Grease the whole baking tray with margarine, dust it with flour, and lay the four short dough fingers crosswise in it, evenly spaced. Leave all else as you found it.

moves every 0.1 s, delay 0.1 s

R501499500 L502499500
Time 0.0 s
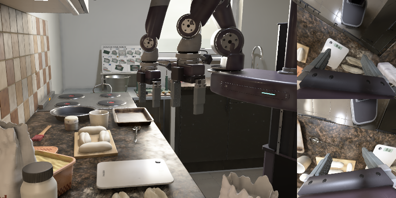C512 R500565522501600500550500414094e526443520 L527554452501600500551499414094e571443444

B500499498
B499497492
B499493483
B498489474
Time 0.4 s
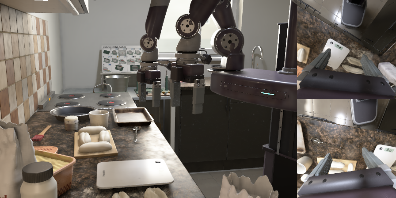C512 R501565526501600500548500412094e527443523 L526554454501600500549499413094e570443446

B497486466
B497483458
B496480450
B495477443
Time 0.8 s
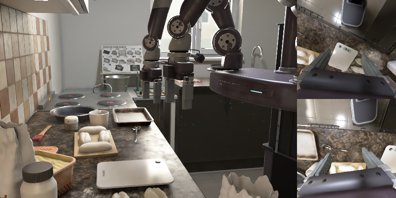C512 R505565549501600500535500406094e530443539 L520554475501600500536499407094e563443458

R502499500 B494475437
B494473432
L501499500 B494471427
B493469422
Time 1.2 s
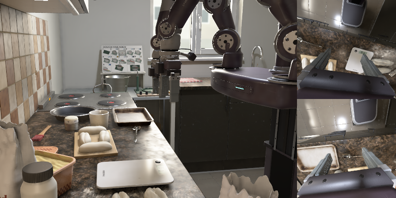C512 R516565576501600500518500402094e539443565 L517554501501600499519499402094e556443478

B492468419
B492466417
L503499499 B492466416
B492467416
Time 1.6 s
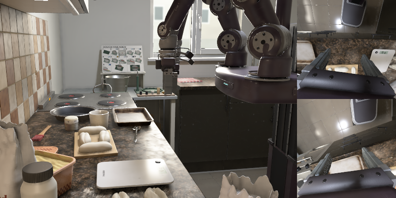C512 R537565610501600500494500400094e557443593 L520554536501600499495499400094e552443505

B492466415
B493467418
B493468420
B493470423
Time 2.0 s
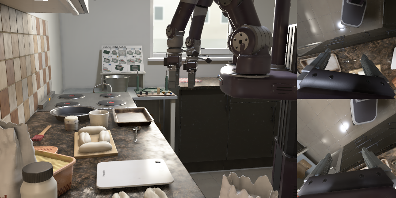C512 R570565640500600499467500406094e582443616 L533554574500600499468499405094e555443532

B493471428
B493472432
B494475439
B495478445
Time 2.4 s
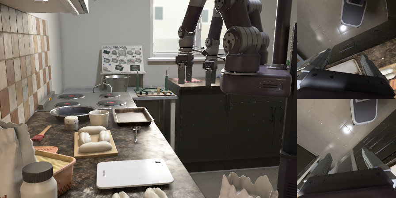C512 R595565654500600499451500413094e606443630 L548554595500600499452499412094e563443553

B496481452
B497484459
B498487468
B499490476
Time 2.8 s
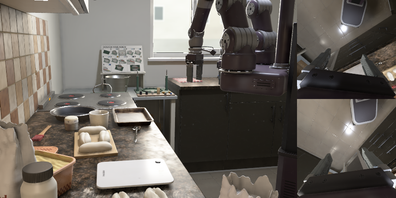C512 R614565661500600499441500419094e622443636 L559554609500600499441499419094e570443565

B499494484
B500497492
B503499493
B511501486
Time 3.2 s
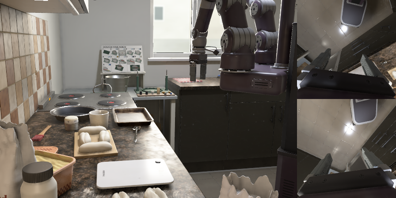C512 R619565663500600499438500422094e626443638 L563554612500600499438499421094e571443568

B520501474
B529501462
R497501503 B537501451
B545500442
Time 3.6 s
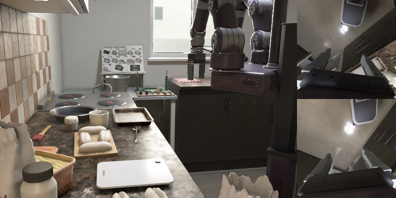C512 R622565669500600500430500429094e626443644 L561554624500600499431499428094e565443580

B550499434
B554499428
B557500423
B559499421
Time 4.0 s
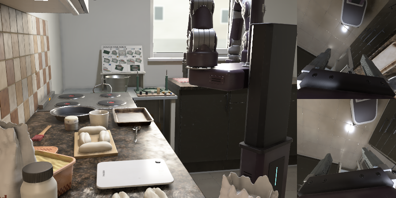C512 R631565683500600499415500447094e628443656 L561554654500600499415499447094e555443606

B560499419
B559499421
B557499424
B554499429
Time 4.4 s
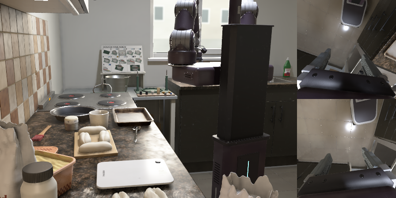C512 R641565693500600499406500465094e634443668 L567554679500600499406499465094e552443637

B549500435
B542500443
B535500452
B527500464
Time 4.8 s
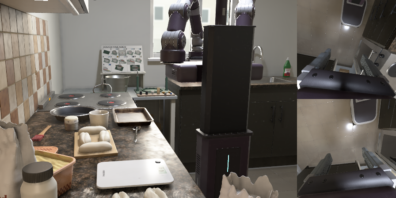C512 R653566700500600499401500483094e641443675 L577554700499600499402499483094e554443659

B519501476
B510500487
hold
hold
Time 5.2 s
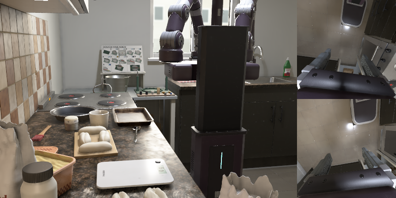C512 R655565701500600499401500487094e643443677 L579554703499600499401499486094e555443665

hold
hold
hold
R499500500
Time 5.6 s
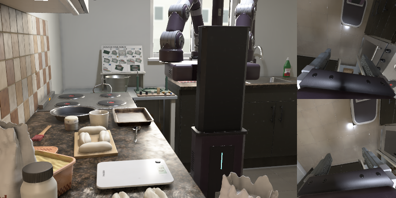C512 R655565701500600499401500487094e642443678 L579554703499600499401499486094e555443665

R499505499e500506500 L499505499e500506500
R499513498e500514500 L499513498e500514500
R499520498e500521501 L499520497e501521500
R499523499e501523502 L499524498e501523501
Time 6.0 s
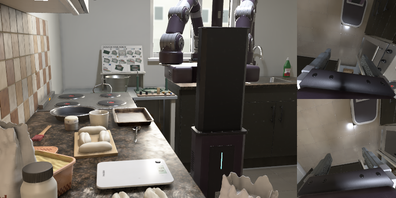C512 R655571701500600499401500487094e643448678 L579559703499600499401499486094e555448666

R499523499e501523502 L499524499e501523502
R499519499e500520499 L499519500e500520500
R499510499e498513496 L499510499e498514497
hold
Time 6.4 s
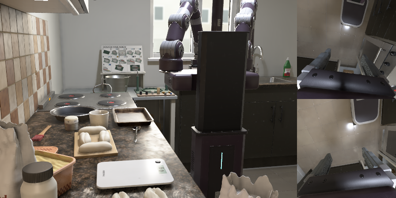C512 R655579701500600499401500487094e642457678 L579568703499600499401499486094e555457665

R499499498
hold
hold
hold
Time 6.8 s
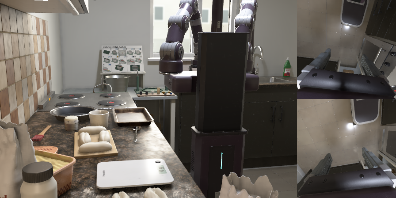C512 R655579701500600499401500487094e642457678 L579568703499600499401499486094e555457665

L486500504501496500462
L470499509502491500500
L457499514503488501500
L450499516503485502500
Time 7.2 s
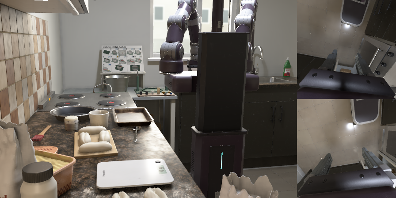C512 R655579700500600499401500487094e642457678 L569568707499600501403499475056e550456666

L447500517503483502500
L446499516504483502500
L444499514505482502500
L443499512505482502500
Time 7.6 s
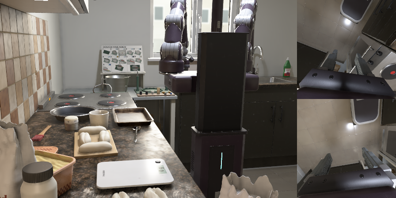C512 R655579701500600499401500487094e643457678 L547568714497600506412500452056e539455669

L443499510504483502500
L443499508503484503500
L443499506502485503500
L443499503502486504500
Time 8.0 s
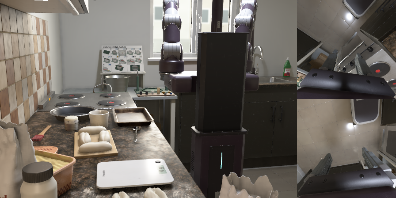C512 R655579701500600499401500487094e643457678 L520568718492599508428500431056e528456670

L442499499502485504500
L442499496503484504500
L442499492503484504500
L442499488502484504500
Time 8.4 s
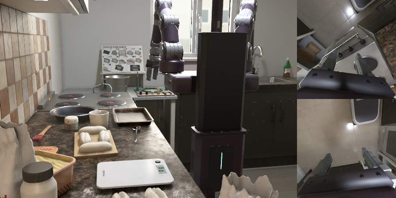C512 R655579701500600499401500487094e643457678 L499568717487599509443500418056e517456670

L444499485502484504500
L445500483502484504500
L446500480501484504500
L446499476501483504500
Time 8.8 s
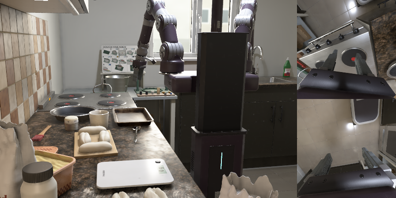C512 R655579701500600499401500487094e643457678 L476568710481598507463500407056e507458667

L448499474501483504500
L449500471500484504500
L451500468500485504500
L453500466500484505500
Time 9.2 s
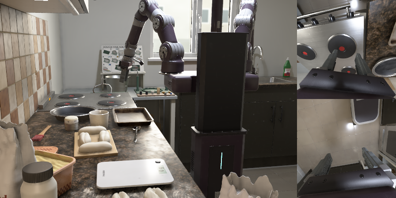C512 R654579701500600499401500487094e643457678 L455569699476597503486500401056e497459663

L455501463500483505500
L456501461500484504500
L458500459500484504500
L460500457499484504500
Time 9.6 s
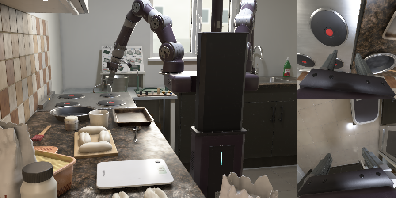C512 R654579701500600499401500487094e643457678 L434570681471596496512500401056e488461656

L463501455499484504500
L465502453499484504500
L467502452498484504500
L470502450498484504500
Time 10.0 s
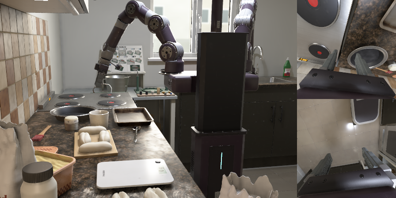C512 R654579700500600499401500487094e643457678 L420571662468594488535499406056e480465649

L472501449498484504500
L474502448498484504500
L477503447498485504500
Re500500499 L479503446498485504500e484507480
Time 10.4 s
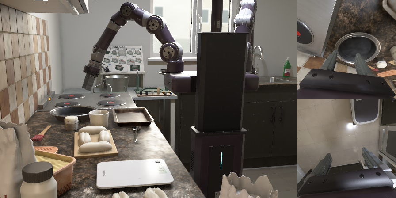C512 R654579700500600499401500487094e643457678 L410573643468593480553500415056e474468641

L481503444497484503500
L484504444497484503500
L487505444497484503500
L489505444497484503500
